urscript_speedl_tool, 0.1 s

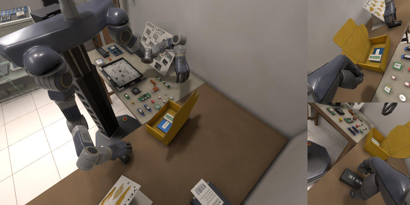R -190 762 271, -1 100 0, 69 0 72, 62, tips 15 8 125, 21 85 126, 4 85 125, -13 85 122, -28 88 109. L 140 620 664, 2 99 -14, -11 14 98, 0, tips 14 -40 124, 22 -49 125, 4 -50 125, -12 -51 122, -28 -53 109. Base. Camera 805, -1 78 62, 100 2 0

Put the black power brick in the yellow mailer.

speedl(in_tool([0.004, 0.006, 0.042, 0.00, 0.00, 0.00]), a=5) # right
rq_move(91) # right
set_thumb([0.000, 0.000, 0.000]) # right
set_index([0.000, 0.000, 0.000]) # right
set_middle([0.000, 0.000, 0.000]) # right
set_ring([0.000, 0.000, 0.000]) # right
set_little([0.000, 0.000, 0.000]) # right
speedl(in_tool([0.000, 0.000, 0.000, 0.00, 0.00, 0.00]), a=5) # left
rq_move(255) # left
set_thumb([0.000, 0.000, 0.000]) # left
set_index([0.000, 0.000, 0.000]) # left
set_middle([0.000, 0.000, 0.000]) # left
set_ring([0.000, 0.000, 0.000]) # left
set_little([0.000, 0.000, 0.000]) # left
set_base([0.000, 0.000, 0.00])
